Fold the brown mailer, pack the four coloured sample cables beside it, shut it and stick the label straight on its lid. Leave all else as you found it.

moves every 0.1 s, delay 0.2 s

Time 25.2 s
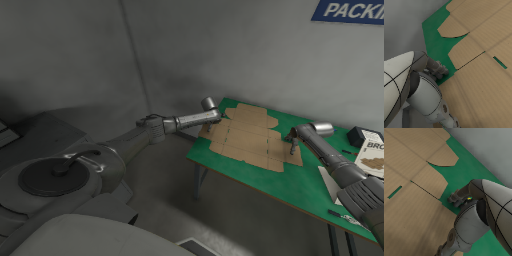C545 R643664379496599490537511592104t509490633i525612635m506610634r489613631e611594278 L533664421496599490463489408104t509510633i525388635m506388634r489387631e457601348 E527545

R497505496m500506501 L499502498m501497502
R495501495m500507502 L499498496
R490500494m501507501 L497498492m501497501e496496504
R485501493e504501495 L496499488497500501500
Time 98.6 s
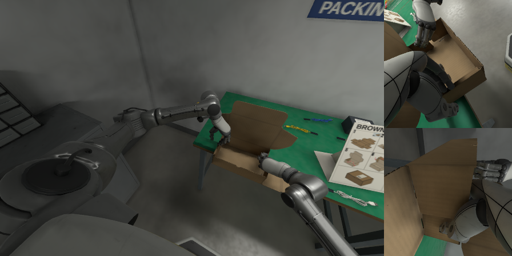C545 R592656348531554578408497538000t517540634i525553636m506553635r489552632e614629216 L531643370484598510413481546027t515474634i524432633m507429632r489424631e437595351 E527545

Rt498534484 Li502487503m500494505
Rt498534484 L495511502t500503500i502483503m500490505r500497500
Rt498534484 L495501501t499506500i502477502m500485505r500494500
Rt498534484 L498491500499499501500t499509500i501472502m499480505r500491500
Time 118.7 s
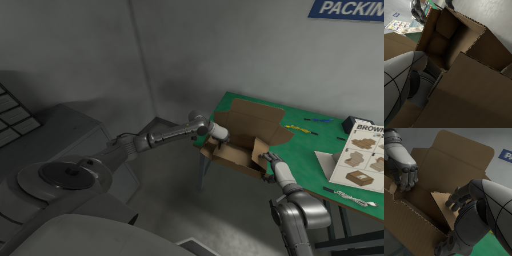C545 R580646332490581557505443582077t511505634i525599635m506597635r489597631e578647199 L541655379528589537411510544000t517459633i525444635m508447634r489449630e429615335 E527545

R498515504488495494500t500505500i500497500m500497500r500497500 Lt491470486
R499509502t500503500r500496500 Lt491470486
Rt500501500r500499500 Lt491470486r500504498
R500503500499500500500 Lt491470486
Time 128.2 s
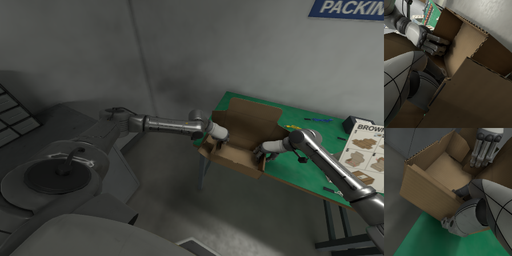C545 R593662350505600497410506543004t519552631i531573634m506572631r488579634e621604257 L541655378528589537411510544001t517462633i525442636m507448635r489451629e424591348 E527545

Lt499505500i500492500m500492500r500491501
Lt498510501i500489500m500488500r500485501
Lt498512501i500488500m500487500r500482502
Lt498511500i500489500m500486500r500488501
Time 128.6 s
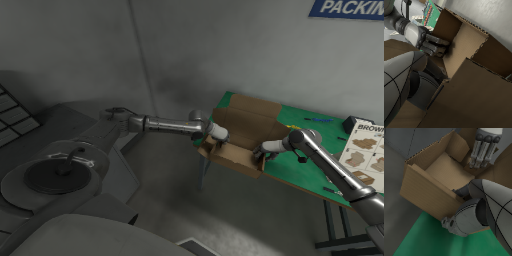C545 R593661350505600498410505543004t519553631i531573634m506573631r488579634e621604257 L541655378528589536411510544007t516464633i524438636m507444635r489446629e424591348 E527545

Lt499507500m500489501r500489501
hold
hold
hold
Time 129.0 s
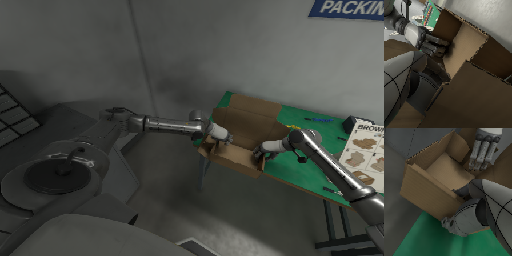C545 R593661350505600498410505543004t519553631i531573634m506573631r488579634e621604257 L541655378528589536411510544036t514477634i524424636m507426635r489428631e424591348 E527545

hold
Lr499499500
L499498499
L499497498
L496488494
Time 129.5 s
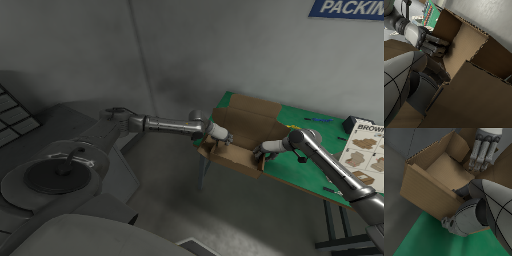C545 R593661350505600498410505543004t519553631i531573634m506573631r488579634e621604257 L541655378528589536411510544039t514479634i524423636m507424636r489423631e424591348 E527545

L493477490
L491471487
L491471486t500499500
L496475484496494501500
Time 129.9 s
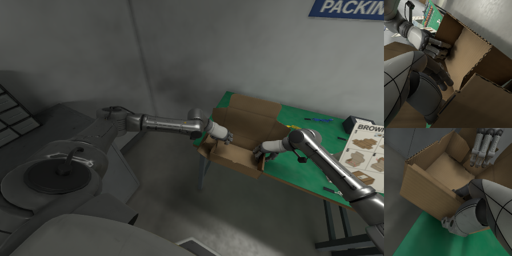C545 R593662350505600498410505543004t519553631i531573634m506573631r488579634e621604256 L539651376528589536411510544039t514479634i524423636m507424636r488423631e421590347 E527545

L503478481491487502500t500498500
L508481480489483502500t500498500
L510485480488482502500t500497500
L511487480488481502500
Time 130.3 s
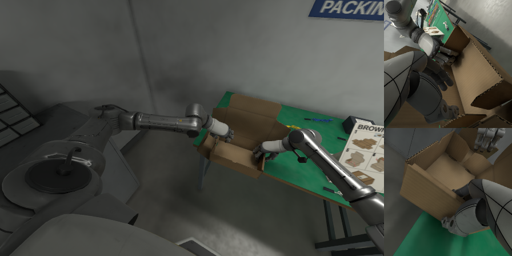C545 R593661350505600498410505543004t519553631i531573634m506573631r488579634e621604257 L538640369524591533407511535038t514478634i524423636m507424636r488423631e418589347 E527545

L511487480488480502500
L512488478488480502500
L515490476489480500500
L522494471492480497500
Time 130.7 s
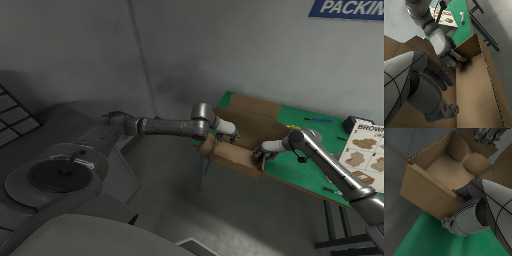C545 R593661350505600498410505543004t519553631i531574634m506573631r488579634e621604257 L541634361513597521401512506036t514475634i524423636m507424636r488423631e423596345 E527545

L529499467495480494500
L533503464498481492500
L536505463501482491500
L536507463502482490500
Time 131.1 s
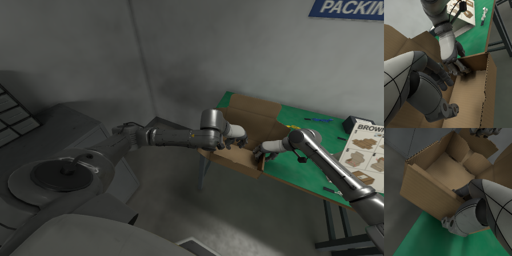C545 R593661350505600498410505543004t519553631i531574634m506573631r488579634e621604257 L550632349512599511404515474036t514475634i524423636m507424636r488423631e435608340 E527545

L536508464503483490500
L532512468504485489500
L525517474505488488500e518528459
L514523484508493487500e498522466
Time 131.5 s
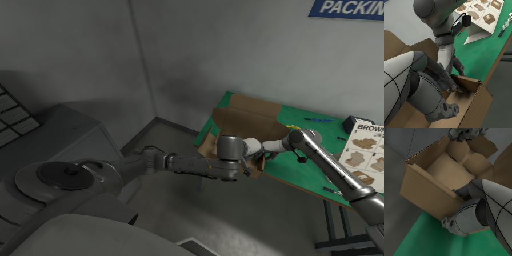C545 R593661350505600498410505543004t519553631i531574634m506573631r488579634e621604257 L566634335522596517418528450036t514475634i524423636m507424636r488423631e453627325 E527545

L505526493510498487500
L499519498507501492500
L498509499
hold
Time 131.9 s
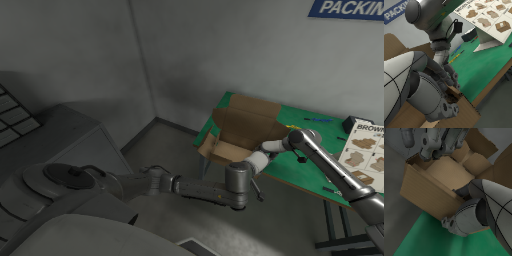C545 R593662350505600498410505543004t519553631i531574634m506573631r488579634e620604257 L574643328536589529431546444036t514475634i524423636m507424636r488423631e455637310 E527545

hold
L500500503
L501500507
L501500509
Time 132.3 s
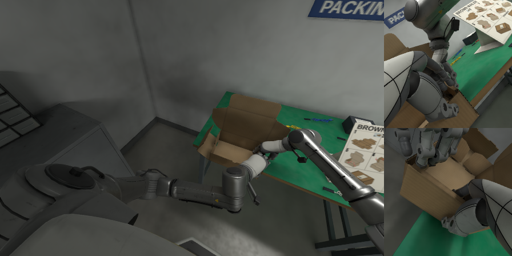C545 R593662350504600498410505543004t519553631i531574634m506573631r488579634e621604257 L574645328538587531432549446036t514475634i524423636m507424636r488423631e453638308 E527545

L501501508500499500500
R499500499 L501503506499499501500
R499501499 L501504504498500502500
R499502499 L500506503497500503500
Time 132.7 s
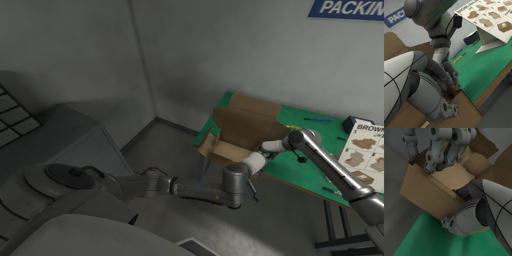C545 R593662350505600498410505543004t519553631i531574634m506573631r488579634e621604257 L575646332538587531432549446036t514475634i524423636m507424636r488423631e453637309 E527545

R499503499 L500507502497500505500
L500508502496500506500i500501500
R499503499 L501511503495500507500t500499500
hold
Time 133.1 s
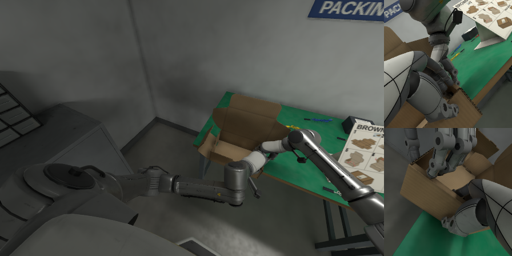C545 R593662351505600498410505543004t519553631i531574634m506573631r488579634e621604258 L575647333535590528430544444037t514476634i524422635m507424636r488423631e455636312 E527545

Li501503500
Li501503501
hold
Li500504501
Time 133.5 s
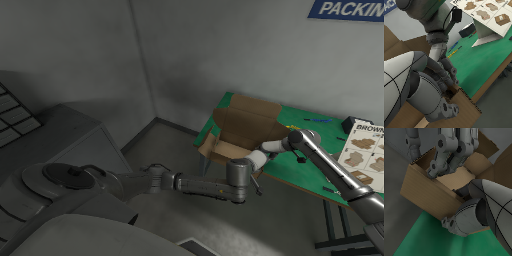C545 R593662351505600498410505543004t519553631i531574634m506573631r488579634e621604259 L576647334532592525428540443037t514476634i525422635m507424636r488423631e457636313 E527545

hold
L500511502t500501500i500502501m500498500r500498500
L499504500498500504500t499505500i500497501m500494500r500495500e503496506
L497494500497500505500t499509500i500493501m500491500r500492500e505493511
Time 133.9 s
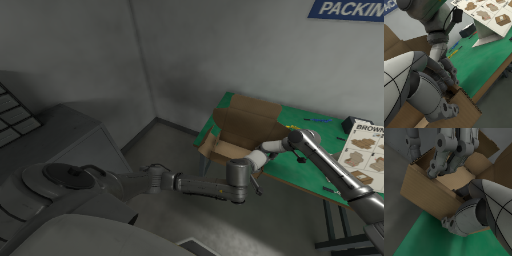C545 R594662351505600498410505543004t519553631i531574634m506573631r488579634e621604259 L576647334532591525429541443036t514476634i525423635m507424636r488423631e457636313 E527545

L494478503495502507500t498511500i500488500m500490500r500490500e507485521
L487463508493506509500t498511499i500487499m500489499r500489500
L478461515493511510500t498510499i500488499m500489499r501489500
L470466522494514510500t498510500i500490500m500489500r501489500
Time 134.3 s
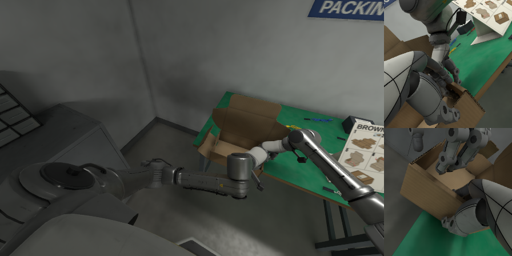C545 R593662351504600498410505543004t519554631i531574634m506573631r488579634e620604258 L573641334526594520425533443057t513486634i525413636m507413636r488413632e457633317 E527545

L464475528497517506500t498511500i500490500m500490500r500489500
L460483532498520502500t498511500i500490500m500490500r500489500
L458488534499522500500t498510500i500490500m500489500r500490500
L457489534499522500500t499509499m500490500r500491500
